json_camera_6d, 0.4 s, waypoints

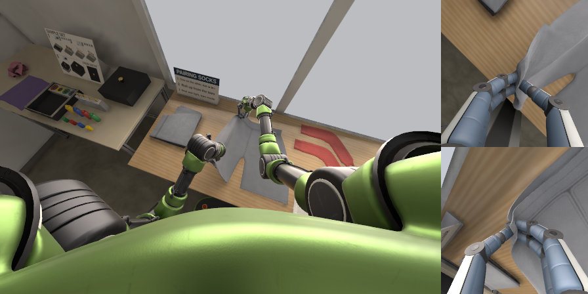R 133 -218 978, -22 29 93, 53 84 -14, 1, tips 0 -9 145, 12 10 146, -12 8 147. L -48 53 732, -22 30 93, 93 -23 29, 1, tips 0 15 145, 12 -2 147, -12 -4 146. Base. Head -5 66. Camera 1703, 0 -41 -91
{"right": {"position": [0.133, -0.218, 0.978], "rotation": [0.819, -0.465, 0.335, 0.531, 0.835, -0.140], "gripper": 0.001, "thumb": [0.000, -0.009, 0.145], "index": [0.012, 0.010, 0.146], "middle": [-0.012, 0.008, 0.147]}, "left": {"position": [-0.048, 0.053, 0.732], "rotation": [-0.306, -0.924, 0.228, 0.927, -0.234, 0.293], "gripper": 0.001, "thumb": [0.000, 0.015, 0.145], "index": [0.012, -0.002, 0.147], "middle": [-0.012, -0.004, 0.146]}, "base": [0.000, 0.000, 0.000], "head": [-0.087, 1.150]}

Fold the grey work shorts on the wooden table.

{"right": {"position": [0.134, -0.219, 0.976], "rotation": [0.821, -0.459, 0.341, 0.526, 0.839, -0.136], "gripper": 0.000, "thumb": [0.000, 0.015, 0.132], "index": [0.012, -0.009, 0.138], "middle": [-0.012, -0.011, 0.138]}, "left": {"position": [-0.043, 0.052, 0.727], "rotation": [-0.305, -0.924, 0.231, 0.927, -0.233, 0.292], "gripper": 0.000, "thumb": [0.000, -0.009, 0.133], "index": [0.012, 0.018, 0.136], "middle": [-0.012, 0.014, 0.136]}, "base": [0.000, 0.000, 0.000], "head": [-0.086, 1.150]}
